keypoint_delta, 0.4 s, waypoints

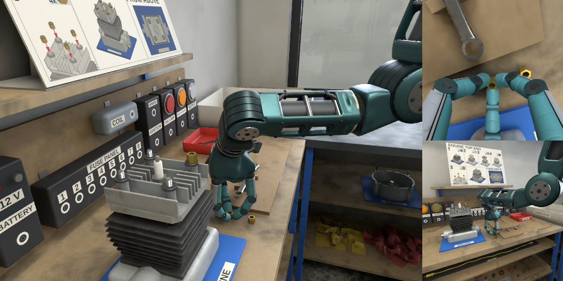R 26 375 532, 0 100 0, 31 0 -95, 8, tips 0 -13 152, 10 6 152, -11 6 152. Base. Camera 1231, -1 37 93, 100 4 0

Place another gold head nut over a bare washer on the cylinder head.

R488359493499501490501501509t500507496i490493494m510493494 B500500500
